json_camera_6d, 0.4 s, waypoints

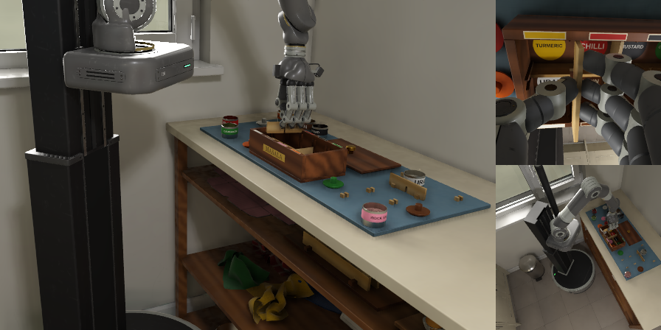R 119 -126 1569, -5 98 19, 49 19 -85, 0, tips 0 -12 175, 30 10 177, 0 10 177, -30 10 177. Base. Camera 516, 4 -94 -33
{"arm": {"position": [0.119, -0.126, 1.569], "rotation": [0.869, -0.047, 0.493, 0.492, 0.188, -0.850], "gripper": 0.000, "thumb": [0.000, -0.012, 0.175], "index": [0.030, 0.010, 0.177], "middle": [0.000, 0.010, 0.177], "ring": [-0.030, 0.010, 0.177]}, "base": [0.000, 0.000, 0.000]}

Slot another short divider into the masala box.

{"arm": {"position": [0.115, -0.093, 1.579], "rotation": [0.872, -0.143, 0.468, 0.488, 0.187, -0.853], "gripper": 0.001, "thumb": [0.000, 0.014, 0.161], "index": [0.030, -0.004, 0.171], "middle": [0.000, -0.006, 0.170], "ring": [-0.030, -0.004, 0.171]}, "base": [0.000, 0.000, 0.000]}
